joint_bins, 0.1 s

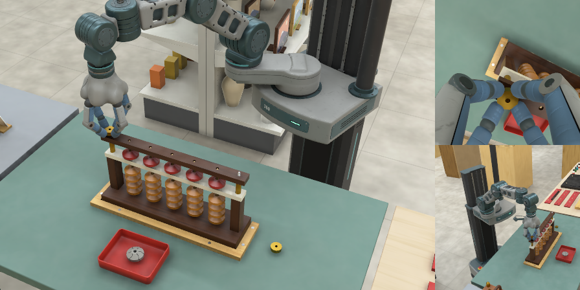R joints 48 -48 43 51 0 86 -90, 664 -121 224, 0 0 -100, 0 100 0, 20, tips 0 -19 157, 19 0 157, 0 20 157, -20 0 156. Torso joints 591. Base. Camera 1262 828 1044, -56 -54 -62, -70 71 1

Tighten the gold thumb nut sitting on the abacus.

123 136 129 127 120 130 178 9 128 128 128 128 128 128 128 128 128 128 128 128 128 128 128 128
